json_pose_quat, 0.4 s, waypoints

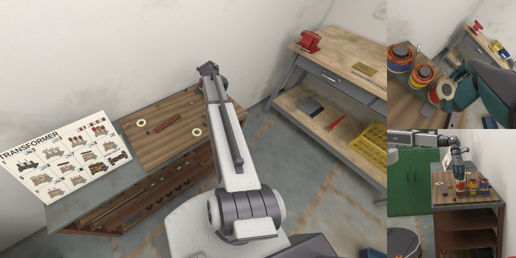R 715 -239 137, 0 0 -100, 34 -94 0, 56, tips 14 10 122, 21 81 123, 4 82 123, -13 75 120, -28 77 107. Base. Camera 22 148 837, 54 -18 -82, -32 -95 0
{"arm": {"position": [0.715, -0.239, 0.137], "rotation": [0.001, 0.985, 0.174, 0.001], "gripper": 0.056, "thumb": [0.014, 0.010, 0.122], "index": [0.021, 0.081, 0.123], "middle": [0.004, 0.082, 0.123], "ring": [-0.013, 0.075, 0.120], "little": [-0.028, 0.077, 0.107]}, "base": [0.000, 0.000, 0.000]}

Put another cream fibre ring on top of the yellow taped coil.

{"arm": {"position": [0.661, -0.182, 0.138], "rotation": [0.001, 0.997, 0.079, 0.001], "gripper": 0.068, "thumb": [0.015, 0.006, 0.122], "index": [0.021, 0.088, 0.123], "middle": [0.004, 0.089, 0.123], "ring": [-0.013, 0.088, 0.119], "little": [-0.028, 0.089, 0.105]}}
